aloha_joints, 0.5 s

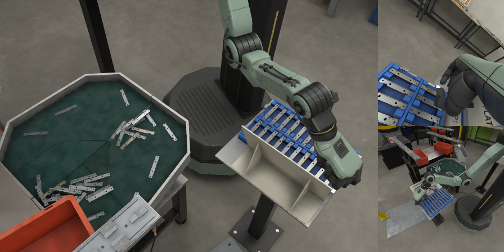R joints -86 33 83 12 -81 -17, 69 688 128, -1 0 -100, -26 96 1, 2, tips 22 41 129, 24 72 131, 8 52 90, -13 49 79. Torso joints 452. Base. Camera 620 923 1010, -26 -52 -81, -89 45 -1
[-1.496, 0.574, 1.457, 0.217, -1.413, -0.305, 0.02, 0.022, 0.041, 0.129, 0.024, 0.072, 0.131, 0.008, 0.052, 0.090, -0.013, 0.049, 0.079, 0.452, 0.000, 0.000, 0.000]

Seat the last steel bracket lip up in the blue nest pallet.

[-1.476, 0.669, 1.468, 0.265, -1.540, -0.371, 0.23, 0.022, 0.025, 0.129, 0.022, 0.088, 0.131, 0.008, 0.052, 0.089, -0.013, 0.049, 0.080, 0.452, 0.000, 0.000, 0.000]
